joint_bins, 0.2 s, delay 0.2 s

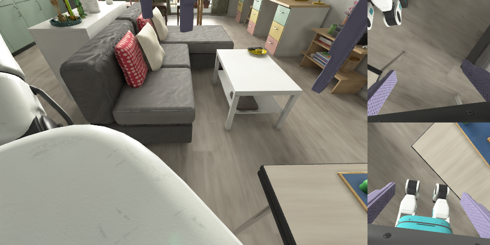R joints 122 3 -73 73 -63 115 -99, 372 21 315, 0 0 -100, 0 -100 0, 128. L joints -2 133 27 87 135 -109 17, 348 393 339, 0 0 -100, 0 100 0, 128. Torso joints 205. Base. Head 50 44. Camera 123 63 418, 46 55 -69, 77 -64 0

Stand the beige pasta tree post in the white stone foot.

128 128 128 128 128 128 128 255 128 128 128 128 128 128 128 255 128 128 128 102 128 128
